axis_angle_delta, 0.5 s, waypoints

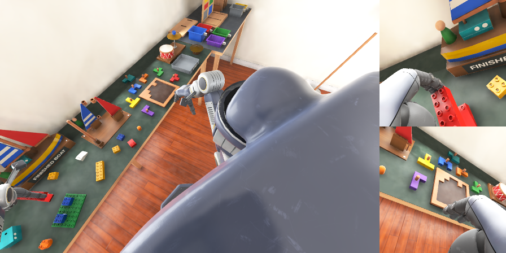R 379 -338 203, 0 0 -100, 100 0 0, 96, tips 15 -12 123, 21 106 124, 4 106 125, -13 107 122, -28 104 102. L 581 372 99, 0 0 -100, -77 -64 0, 90, tips 16 7 125, 23 -98 126, 7 -98 126, -10 -43 56, -22 -41 51. Base. Camera 79 -48 725, 34 -37 -87, -73 -68 0

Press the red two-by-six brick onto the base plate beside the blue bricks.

right position: -0.1 0.0 0.0
left position: -5.8 -1.1 -0.5; rotation: 0.00 0.00 -1.00 33.2; gripper: 7.6; thumb: 0.1 -4.5 0.0; index: -0.1 2.3 0.1; middle: -0.1 1.9 -0.1; ring: 0.0 0.0 0.0; little: 0.1 0.0 0.1
base: 0.0 0.0 0.0
